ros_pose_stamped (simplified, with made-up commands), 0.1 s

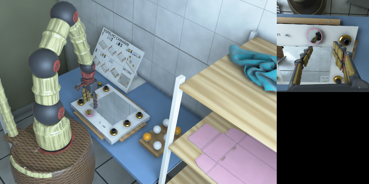R 439 54 82, 1 0 -100, 33 95 0, 66. Base. Camera -645 -665 1307, 70 27 -66, 40 -92 5
pose: {position: {x: 0.4394, y: 0.0535, z: 0.0821}, orientation: {x: 0.166, y: 0.986, z: 0.000, w: 0.004}}
gripper: {position: 0.0661}
base: {forward: 0.0000, left: 0.0000, turn_left: 0.000}

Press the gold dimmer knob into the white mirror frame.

pose: {position: {x: 0.4753, y: 0.0654, z: 0.0874}, orientation: {x: 0.092, y: 0.996, z: 0.000, w: 0.003}}
base: {forward: 0.0001, left: 0.0000, turn_left: 0.000}
